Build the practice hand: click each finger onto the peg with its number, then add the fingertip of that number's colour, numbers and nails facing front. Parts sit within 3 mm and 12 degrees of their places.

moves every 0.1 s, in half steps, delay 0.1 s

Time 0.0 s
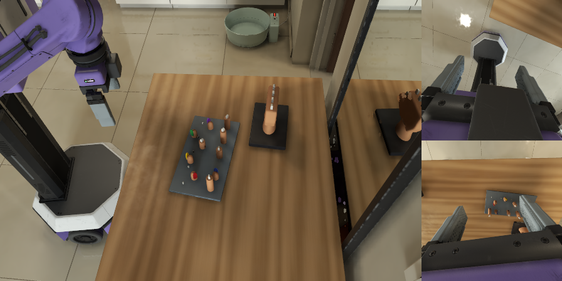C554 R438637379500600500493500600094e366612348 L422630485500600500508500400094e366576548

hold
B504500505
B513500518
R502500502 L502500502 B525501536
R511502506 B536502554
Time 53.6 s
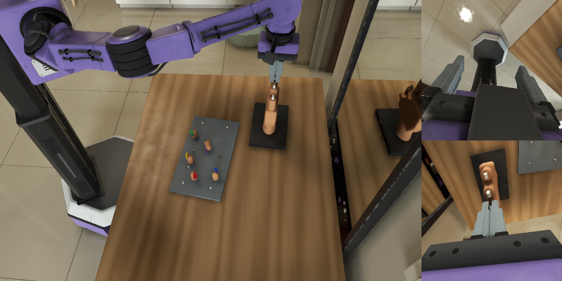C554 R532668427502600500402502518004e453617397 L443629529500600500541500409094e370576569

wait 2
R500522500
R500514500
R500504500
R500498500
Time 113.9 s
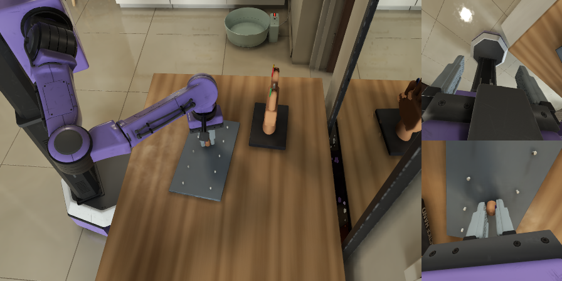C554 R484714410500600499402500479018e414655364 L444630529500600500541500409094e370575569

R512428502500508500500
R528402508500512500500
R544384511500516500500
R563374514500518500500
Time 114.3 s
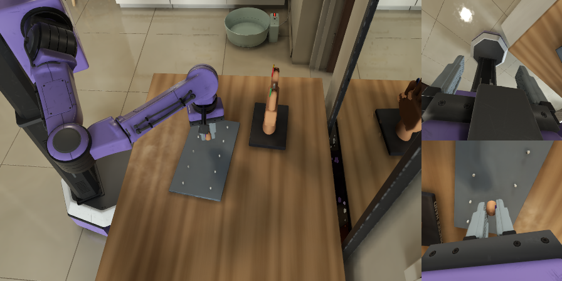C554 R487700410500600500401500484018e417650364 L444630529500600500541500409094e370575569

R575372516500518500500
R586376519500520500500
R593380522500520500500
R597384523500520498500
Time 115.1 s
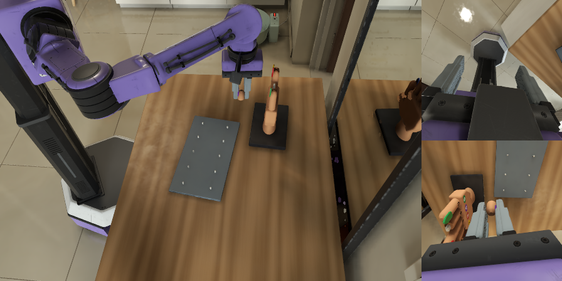C554 R515664416499600500400499505018e440615381 L444630529500600500541500409094e370575569

R597424523500518498500
R578448520500516498500
R559472515500514498500
R536490509
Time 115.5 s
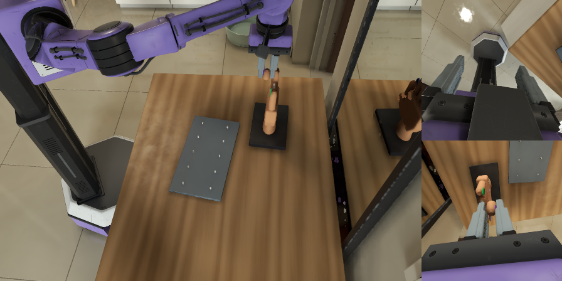C554 R528654420499600500401499514018e449608396 L444630529500600500541500409094e370575569

R519498503
hold
hold
hold
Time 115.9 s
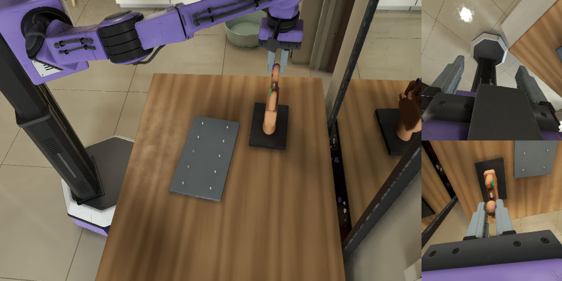C554 R531654421500600500401500516018e450609399 L444630529500600500541500409094e370575569

hold
R500520500
R500538498
R500552498
R500552500
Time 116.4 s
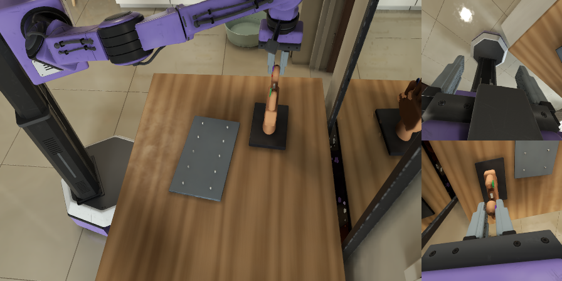C554 R531658420500600500401500516018e450610397 L444630529500600500541500409094e370575569

R500544500
R500534500
R500526500
R500520500
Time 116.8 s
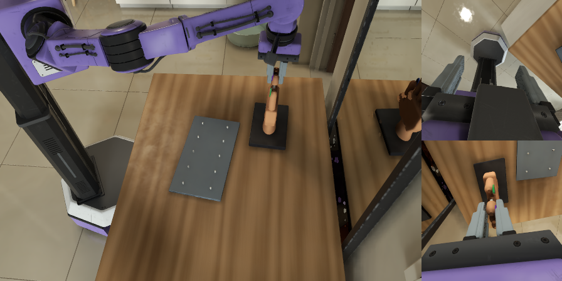C554 R531664420500600500401500516018e451613396 L444630529500600500541500409094e370575569

R500516500
R500514500
R500516500
R500518500
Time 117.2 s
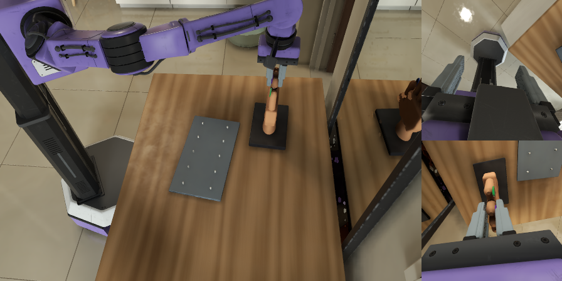C554 R531666421500600500401500516018e451613396 L444630529500600500541500409094e370575569

R500518500
R500518500
hold
hold
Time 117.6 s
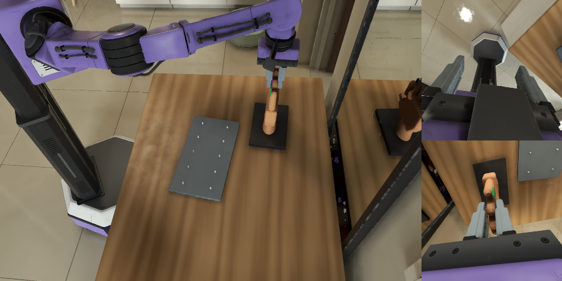C554 R531667421501600500401501516018e451614395 L444630529500600500541500409094e370575569

R500508498
R500502498
R500500498
R500498500
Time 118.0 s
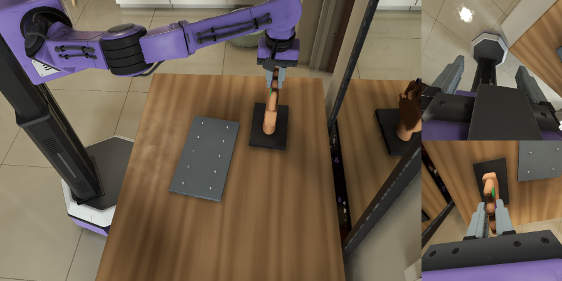C554 R531667421501600500401501516018e451614395 L444630529500600500541500409094e370575569

hold
hold
hold
hold
R500498500500500500512
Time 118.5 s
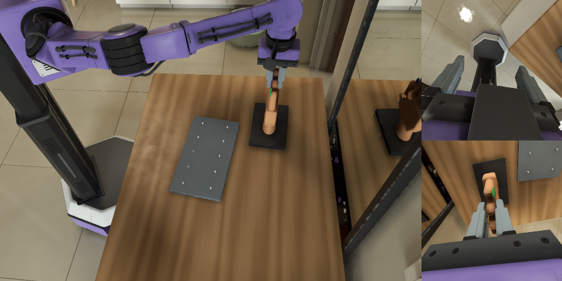C554 R531667421500600500401500516018e451614395 L444630529500600500541500409094e370575569

hold
R500498500
hold
R500496500
R500476500
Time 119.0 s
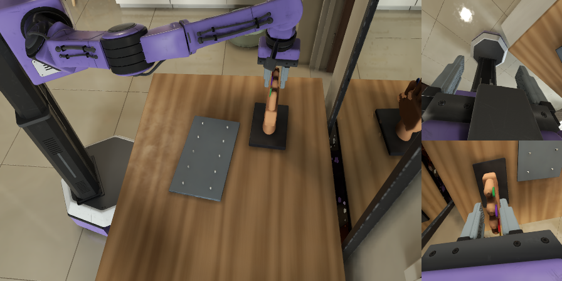C554 R531667421500600500401500516030e451614396 L444630529500600500541500409094e370575569

R496452501
R475426508
R448412518
R419410527
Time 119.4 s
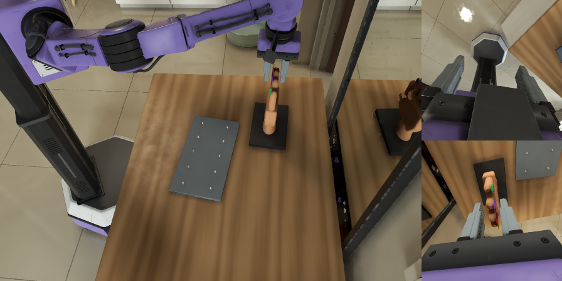C554 R528658421500600500401500516030e449610395 L444630529500600500541500409094e370575569

R398418532500500500530
R392434535
R396450535
R415474528
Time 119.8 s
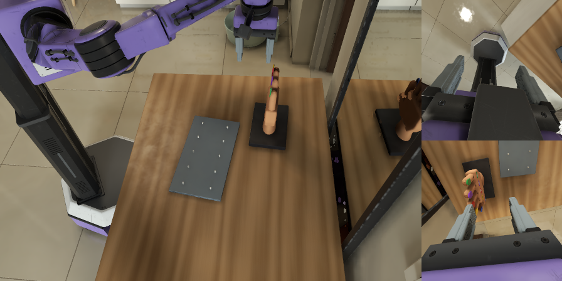C554 R513646426501600500401501516060e441607386 L444630529500600500541500409094e370575569

R436494520
R460506514
hold
hold
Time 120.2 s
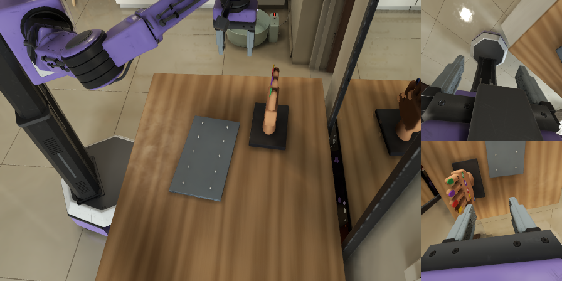C554 R505646429501600500401501516060e437608382 L444630529500600500541500409094e370575569

hold
hold
hold
hold
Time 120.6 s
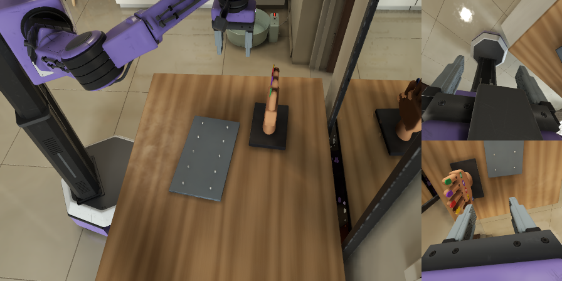C554 R505646429500600500401500516060e437608382 L444630529500600500541500409094e370575569

hold
hold
hold
hold
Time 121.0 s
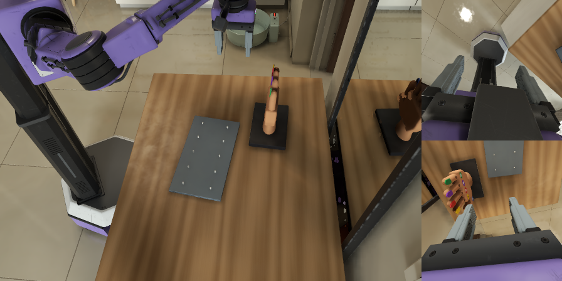C554 R505646429500600500401500516060e437608382 L444630529500600500541500409094e370575569

done
